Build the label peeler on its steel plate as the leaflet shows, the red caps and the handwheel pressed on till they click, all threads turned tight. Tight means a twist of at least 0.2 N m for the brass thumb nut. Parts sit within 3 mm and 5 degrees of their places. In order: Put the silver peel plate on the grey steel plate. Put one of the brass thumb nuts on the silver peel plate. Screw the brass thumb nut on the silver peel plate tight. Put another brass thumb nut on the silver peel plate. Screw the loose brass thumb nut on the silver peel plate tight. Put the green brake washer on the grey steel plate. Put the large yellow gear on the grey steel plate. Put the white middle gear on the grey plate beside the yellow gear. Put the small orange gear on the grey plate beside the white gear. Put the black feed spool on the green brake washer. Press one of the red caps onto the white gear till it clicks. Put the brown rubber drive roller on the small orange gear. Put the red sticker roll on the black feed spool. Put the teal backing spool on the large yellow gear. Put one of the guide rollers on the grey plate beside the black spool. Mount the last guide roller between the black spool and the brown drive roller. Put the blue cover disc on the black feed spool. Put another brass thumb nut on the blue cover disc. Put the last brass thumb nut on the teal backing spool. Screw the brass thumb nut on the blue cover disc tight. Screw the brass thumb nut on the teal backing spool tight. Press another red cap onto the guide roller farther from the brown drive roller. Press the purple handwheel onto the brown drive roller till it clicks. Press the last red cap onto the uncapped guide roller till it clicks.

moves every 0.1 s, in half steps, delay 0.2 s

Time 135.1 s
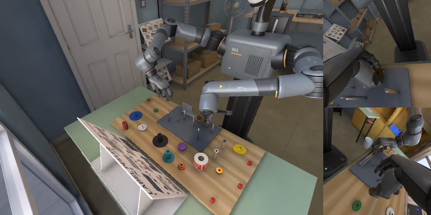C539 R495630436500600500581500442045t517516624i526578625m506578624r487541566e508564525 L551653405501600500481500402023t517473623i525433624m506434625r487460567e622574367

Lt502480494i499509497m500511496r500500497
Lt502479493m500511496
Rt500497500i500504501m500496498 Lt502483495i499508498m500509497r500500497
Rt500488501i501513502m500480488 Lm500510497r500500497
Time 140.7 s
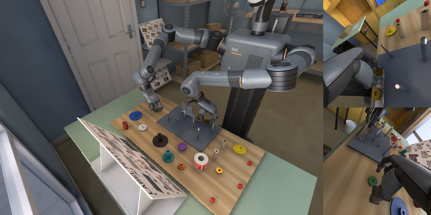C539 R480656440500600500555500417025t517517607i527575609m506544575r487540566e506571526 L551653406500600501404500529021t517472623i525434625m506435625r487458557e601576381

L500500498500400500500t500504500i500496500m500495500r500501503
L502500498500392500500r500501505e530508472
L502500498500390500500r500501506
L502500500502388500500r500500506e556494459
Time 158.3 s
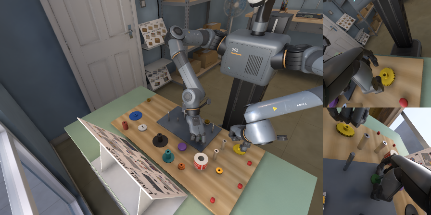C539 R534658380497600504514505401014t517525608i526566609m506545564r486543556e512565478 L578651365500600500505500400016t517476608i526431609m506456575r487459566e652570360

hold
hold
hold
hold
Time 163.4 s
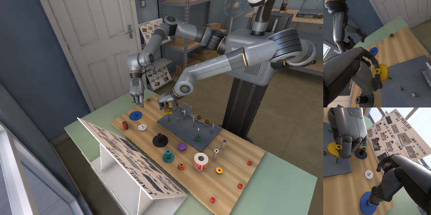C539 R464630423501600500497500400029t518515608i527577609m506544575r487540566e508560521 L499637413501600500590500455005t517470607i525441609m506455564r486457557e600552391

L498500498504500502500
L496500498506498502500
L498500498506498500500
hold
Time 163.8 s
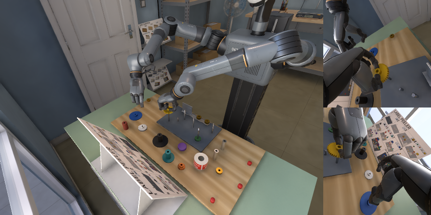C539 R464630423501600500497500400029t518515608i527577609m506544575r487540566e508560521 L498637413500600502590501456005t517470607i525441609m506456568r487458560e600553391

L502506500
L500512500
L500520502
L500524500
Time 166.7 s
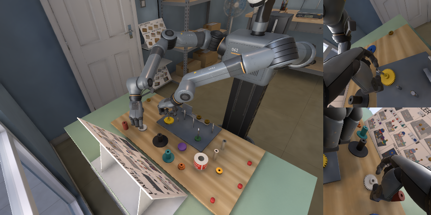C539 R462653405501600500497500400016t518523607i526567608m506544574r487540566e504573499 L498642412500600504590502456013t517474608i526434609m506456571r487459563e599557390

Rm500500501 L512504431500466498500m500500501
Ri500501500 L515510423498462498500r500500501
L515512421498462498500
L515514421498462500500
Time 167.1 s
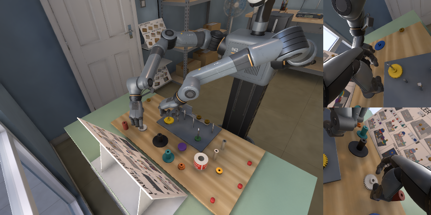C539 R462653405501600500497500400016t518524607i526568609m506544575r487540566e504573499 L500638401500600504596501473016t517476608i526431609m506456574r487459566e602550390

L515514421498462500500
L515514419498464498500
L515514419498464498500e491498517
L515514419498462500500e487502519
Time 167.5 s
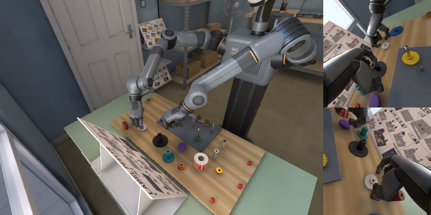C539 R462653405501600500497500400016t518524607i526569609m506544575r487540566e504573499 L504641384499600503600501502016t517476608i526431609m506456575r487459567e602545394

L515514421498462500500
L512510431498468500500
L511510443498472500500e488510507
L511510445498474498500e501514484
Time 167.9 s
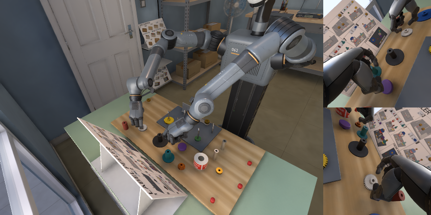C539 R462653405501600500497500400016t518524607i526569609m506544575r487540566e504573499 L507644366499600502596500529016t517476608i526431609m506456575r487459567e599545398

L512512437498470498500e512520465
L514514431498466500500e510524465
L511518445498470502500e503524478
L506518464498480502500
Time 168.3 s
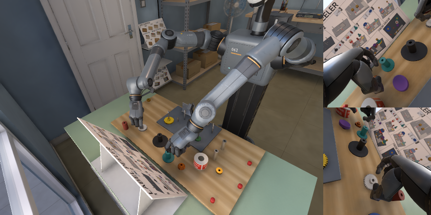C539 R462653405501600500497500400016t518524607i526569609m506544575r487540566e504573499 L509646353500600501587499549016t517476608i526431609m506456575r487459567e600549394

L503524478500490500500
L501526486e497526486
L501518490e499516490
L502506496e500504498
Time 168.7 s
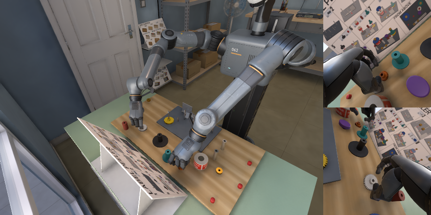C539 R462653405501600500497500400016t518524607i526569609m506544575r487540566e504573499 L511651344500600501578500562016t517476608i526431609m506456575r487459567e600554390

Le500500500
hold
hold
R500514500
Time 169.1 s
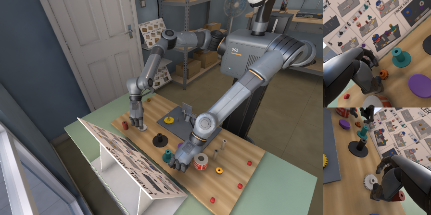C539 R462653405501600500497500400016t518524607i526569609m506544575r487540566e504573499 L512654343500600501578499563016t517476608i526431609m506456575r487459567e600556389

R500526500
R502530500
R500524500t500502500i500497500
R500514502t499505500i499495500
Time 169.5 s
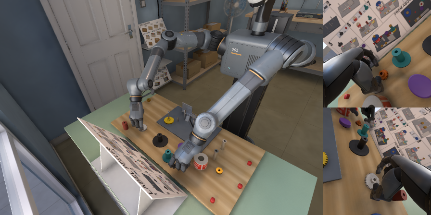C539 R462656405501600500496500400016t518524607i526569609m506544575r487540566e504575499 L512653343500600501578500562016t517476608i526431609m506456575r487459567e600556389

hold
R500500502500502500500i500495500 L500500500
Rt500502500i499495500
Ri499495500
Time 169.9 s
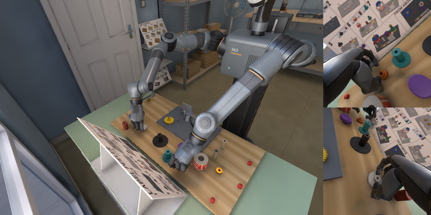C539 R462659405501600499496500400010t517528607i526565609m506544575r487540566e504576498 L512653343500600501578500562016t517476608i526431609m506456575r487459567e600556389

Rt500502500i500501500
Rt500499500i500499500
Rt501500499i500498499m500500499
Rt501502499i500494498m500500497r500500497
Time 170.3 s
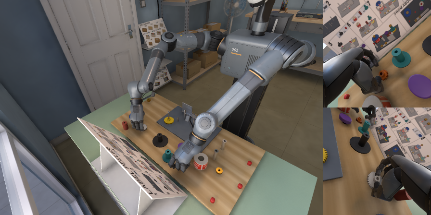C539 R462659405501600499496500400006t517530607i525561609m506544575r487540566e504576498 L512653343500600501578500562016t517476608i526431609m506456575r487459567e600556389

hold
R500486500t500504499m500500497r500500497
R504470500t500505499m500500497r500500497
R524456503500496500500i500496499m500500497r500500497e503464518
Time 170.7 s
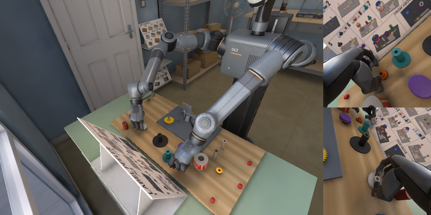C539 R462659405501600500496500400006t517529607i525559608m506544572r487540564e504576498 L511654343500600501578500562016t517476608i526431609m506456575r487459567e600556389

R549448507500492500500m500500497e504454530
R571440512500488500500i500495498m500500497r500500497e506446540
R587438515500486498500
R593438517500486498500t501505499m500500497r500501497
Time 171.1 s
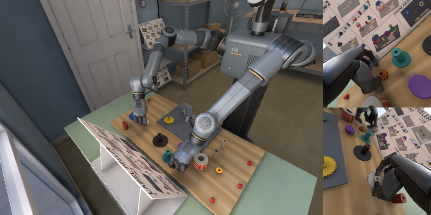C539 R469649406501600499500499400005t517530607i525559609m506544569r487540561e505569503 L511654343500600501578499562016t517476608i526431609m506456575r487459567e600556389

R595442516500486500500
R595440514500484500500
R593442515502484498500t501505498m500501498r500501499e516466535
R591446513502484498500e516470529
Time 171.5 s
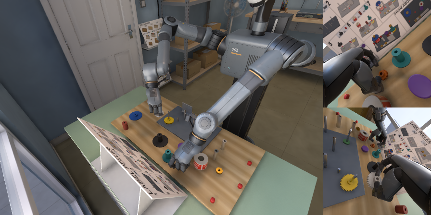C539 R489636409500600499510499401005t517530608i525559609m506544565r487541558e507559513 L511653343500600501578499562016t517476608i526431609m506456575r487459567e600556389

R585456513502486498500e514478525
R565486510500490498500e507490516
R543520507500494500500
R522548503500496500500
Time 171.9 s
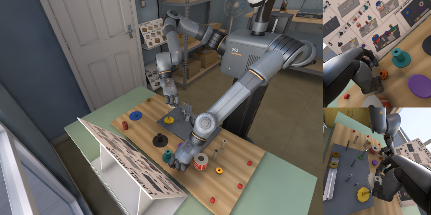C539 R508625412500600499521499402005t517531607i525559609m506545564r487542557e511553520 L512653343500600501578499562016t517476608i526431609m506456575r487459567e600556389

R506562500
R500568500
R500566500e491514479
R502556500e493510478
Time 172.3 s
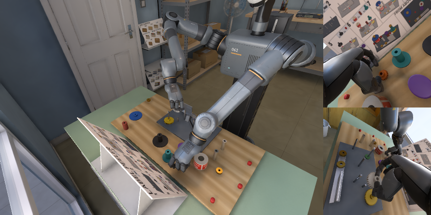C539 R512636413500600500523500403005t517531607i525559609m506545564r487542557e510554519 L511653343500600501578500562016t517476608i526431609m506456575r487459567e600556389

R502542502500500500500e495510484
R500524502
hold
hold
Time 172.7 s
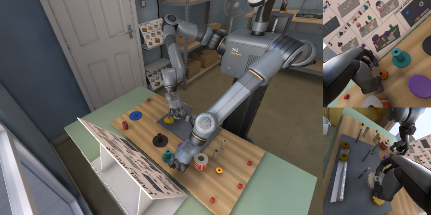C539 R512647413501600500523500403005t517531607i525559609m506545564r487542557e508557515 L511654343500600501578500562016t517476608i526431609m506456575r487459567e600556389

hold
R500500500498496500500 L500514500e498508500
R500502498496492500500 L502526500e498518492
R500502498496492500500 L500530500e500520492
R502500498496492500500 L500524500t500497500i500503500e500518492
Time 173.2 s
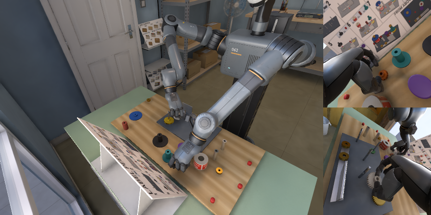C539 R512648413500600499524499403005t517531607i525559609m506545564r487542557e508558515 L511654343500600501578500562016t517476608i526431609m506456575r487459567e600557389

L500514500t500495500i499505500e504512492
R502502500 Li499505500e506506492
R500506500 Li499505500
R500512500 L500500500500502500500t500502499i500502499
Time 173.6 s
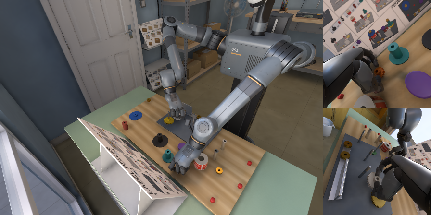C539 R512648413501600496529496404005t517531607i525559609m506545564r487542557e507559516 L512660343500600501578499562013t517474608i526433609m506456575r487459567e600560387

R500516500 Lt501499499i500504498m500500499r500500498
R500518500 Lt501497498i500504497m500500497r500500497
R500520500
R500522500 Lt501495498i500505498m500500497r500500497
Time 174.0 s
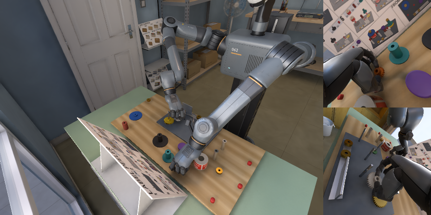C539 R512650413500600497529497404005t517531607i525559609m506545564r487542557e507560515 L512660343500600501579499562012t517475608i526436609m506456575r487459567e600561386

R500520500 Lm500500497r500500497
R500516500 Lm500500497
Lm500500497r500500497
hold
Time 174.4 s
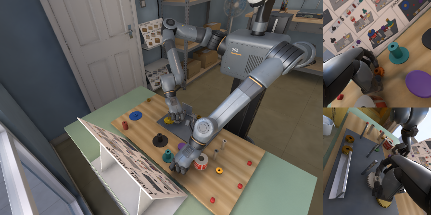C539 R512655412501600497529496404005t517531607i525559609m506545564r487542557e506562513 L512660343500600501579499562011t517474608i526435609m506456571r487459563e600561386

Lm500500497r500500497
R500500500
Rt501503499i500496498r500501499
Rt500501500i500499500r500501500 Lm500500497r500499498
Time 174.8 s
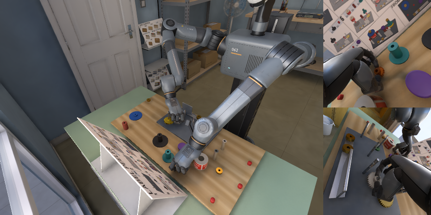C539 R512656412501600496529496404005t517531607i525559609m506545564r487542557e506562513 L512660343500600501579499562011t517474608i526435609m506456567r487459559e600561386

R502500500500502500500t500499500i500501500r500499500 L500498502
Rt500499500i500502500r500499501 L500486502e513494489
Rt500498500i500502500 L500472502m500499499r500499499e523490481
R500500500t500497500i500502500 L504462506e525480482
R500496500t500495500i500504500 L503458516500502500500e527476484
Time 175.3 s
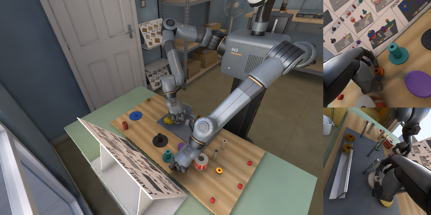C539 R512656412501600497528497404007t517529607i525560609m506545564r487542557e506562512 L511659343500600501579500562011t517474608i526435609m506456564r487458557e601560385

R500480502t500495501 L504464530500512500500e531478482
R500458500500498500500t500499500i500504499m500499504r500499503 L506476542500524500500e535486478
R496434498t500502500i500502500m500500506r500499505e509480521 L509482558500532500500e539490474
R488420497t501500500i501504500m500500506r500498506e509476523 L510482570500536500500e540496470
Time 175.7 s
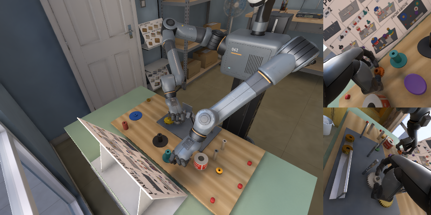C539 R512654413501600496528496404013t516525607i525564609m506545564r487542557e506561513 L512651347500600500581500559012t517474608i526435609m506455563r486458556e607556381

R467428492502506500500t501493500i501509500m500500506r500500506 L511482576502538500500e540500472
R445446487502514500500t500489501i501511500m500499505r500500504 L511484578502538500500e531496482
R425460482504520500500m500499504r500500503 L509484578500538500500
R415470481504520500500t500496500 L509484578500538500500
